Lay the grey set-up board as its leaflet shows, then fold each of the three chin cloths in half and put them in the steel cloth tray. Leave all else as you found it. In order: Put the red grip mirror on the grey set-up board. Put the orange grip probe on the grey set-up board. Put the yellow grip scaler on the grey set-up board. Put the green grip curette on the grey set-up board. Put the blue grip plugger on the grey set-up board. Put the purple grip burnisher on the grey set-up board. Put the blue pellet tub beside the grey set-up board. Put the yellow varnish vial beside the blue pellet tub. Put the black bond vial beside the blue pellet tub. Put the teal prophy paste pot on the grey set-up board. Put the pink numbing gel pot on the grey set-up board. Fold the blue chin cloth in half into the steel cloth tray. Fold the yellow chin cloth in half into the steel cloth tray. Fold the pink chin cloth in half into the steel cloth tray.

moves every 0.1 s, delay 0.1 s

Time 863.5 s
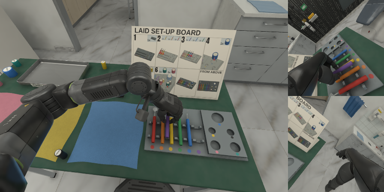C551 R626561316500600500510500599096t515488623i521606624m504606625r487607622l472604602e638532217 L527611308500600499401500511001t515465624i516443625m507455563r490457556l478458551e428582310 E506549

L540499491
L540499491500500500500
L539500491
L530504493
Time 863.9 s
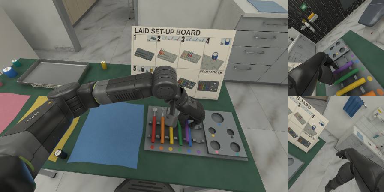C551 R626561316500600500510500599096t515488623i521606624m504606625r487607622l472604602e638532217 L545611304500600499401500511001t515465624i516443625m507455563r490457556l478458551e445583312 E506549

L520508495500500499500
L509510497
L502508499e503501499
L499505500
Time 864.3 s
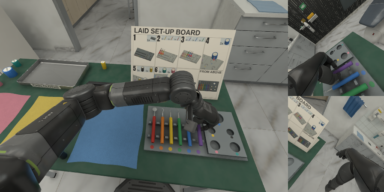C551 R626561316500600500510500599096t515488623i521606624m504606625r487607622l472604602e637532217 L554614302500600499401500511001t515465624i516443625m507455563r490457556l478458551e454584311 E506549

L499501500
hold
hold
L499499500
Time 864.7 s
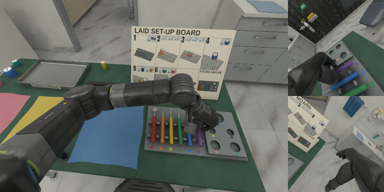C551 R626561316500600500510500599096t515488623i521606624m504606625r487607622l472604602e638532217 L555616302500600499401501511001t515465624i516443625m507455563r490457556l478458551e454584311 E506549

L500501501499499500500
L500503502
L501505502498499500500
L500506501499499500500
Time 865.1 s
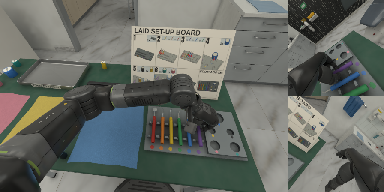C551 R626561316500600500510500599096t515488623i521606624m504606625r487607622l472604602e638532217 L555617302500600498400501510001t515465624i516443625m507455563r490457556l478458551e454584311 E506549

L500506500
L499506500
L499505500
L499504500t502489497
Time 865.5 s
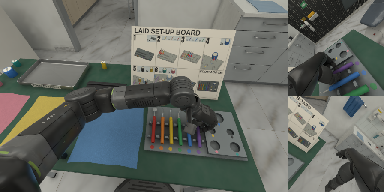C551 R626561316500600500510500599096t515488623i521606624m504606625r487607622l472604602e638532217 L555620303500600497400501509001t515466624i516444625m507455563r490457556l478458551e455586310 E506549

L499502500
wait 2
Lt501494499i501504499
Lt500501500i500501500
Li500499500
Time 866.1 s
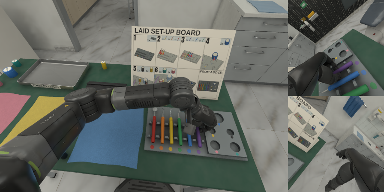C551 R626561316500600500510500599096t515488623i521606624m504606625r487607622l472604602e638532217 L555620303500600497400501509002t515466624i516444625m507455563r490457556l478458551e454586310 E506549

Lt500502500i500499500
Lt500502500i500497500
Lt500503500i499497500
Lt500501500i499496500m500501503r500501502l500501502
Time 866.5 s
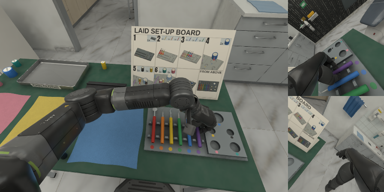C551 R626561316500600500510500599096t515488623i521606624m504606625r487607622l472604602e638532217 L555621303500600497400500509005t515469624i516442625m507455563r490457556l478458551e454586310 E506549

Li499497500m500501504r500501504l501502503
Li500497500m499501508r501503505l501502505
Lr500501506l500501503
Ll500500502
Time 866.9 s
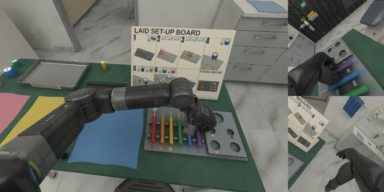C551 R626561316500600500510500599096t515488623i521606624m504606625r487607622l472604602e638532217 L555621303500600497400501509007t515469624i516437625m506457569r490460561l479461555e454586310 E506549

Lm500500502r500499503l500500502
Lm500500502r500500502
Lm500500502r500500502l500500502
Lm500500502
L499496499l501500501
L499489499l501500501
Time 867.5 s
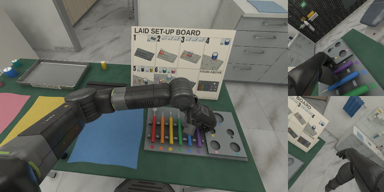C551 R626561316500600500510500599096t515488623i521606624m504606625r487607622l472604602e638532217 L555621303500600497400501509008t515469624i516437625m506457573r490459566l478461558e454586310 E506549

L496480501
L491471503
L479471506
L464480510
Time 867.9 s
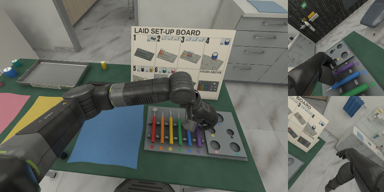C551 R626561316500600500510500599096t515488623i521606624m504606625r487607622l472604602e638532217 L554614303500600497400501509008t515469624i516437625m506457574r490459566l479461559e453583312 E506549

L453488514
L449493514
L449494514
L449494515
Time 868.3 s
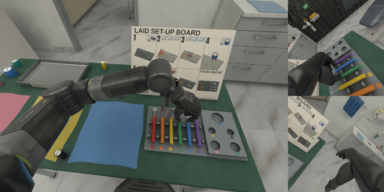C551 R626561316500600500510500599096t515488623i521606624m504606625r487607622l472604602e638532217 L537607308501600497400501509008t515469624i516437625m506457574r490459566l479461559e438581312 E506549

L450494515
L449494515
L449494514
L449494515
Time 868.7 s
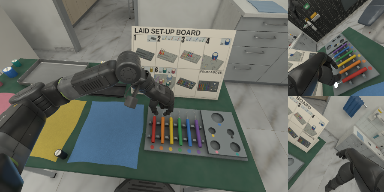C551 R626561316500600500510500599096t515488623i521606624m504606625r487607622l472604602e638532217 L516605315501600497400501509008t515469624i516437625m506457574r490459566l479461559e418579308 E506549

L451494516e463489483
L452494518
L453494524
L457495529
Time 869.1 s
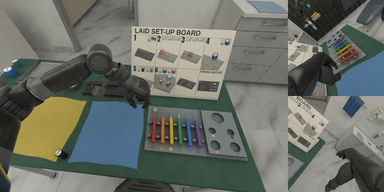C551 R626561316500600500510500599096t515488623i521606624m504606625r487607622l472604602e638532217 L496603322501600497400501509008t515469624i516437625m506457574r490459566l479461559e402576300 E506549

L460495534
L461495536
L461495537
L461494537
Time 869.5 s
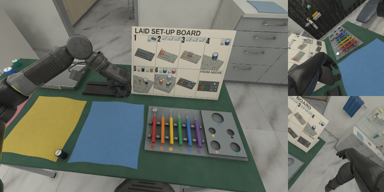C551 R626561316500600500510500599096t515488623i521606624m504606625r487607622l472604602e638532217 L479601335501600497400501509008t515469624i516437625m506457574r490459566l479461559e396573296 E506549

L461494536
L461495535
L464495534500499501500
L468496532500496501500
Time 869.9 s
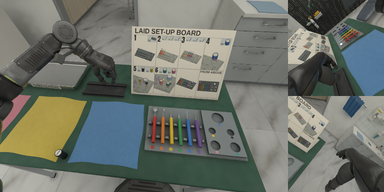C551 R626561316500600500510500599096t515488623i521606624m504606625r487607622l472604602e638532217 L463599350501600497400501509008t515469624i516437625m506457574r490459566l479461559e396570297 E506549

L475497527501493501500e502491505
L481498522501488501500
L485498519501485501500
L488499519502484500500
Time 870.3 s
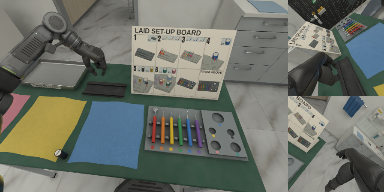C551 R626561316500600500510500599096t515488623i521606624m504606625r487607622l472604602e638532217 L452598362500600497400500499008t515469624i516437625m506457574r490459566l479461559e397567299 E506549

L488499518502484500500
L488500518501483501500
L489500517501485501500
L491500515501487501500
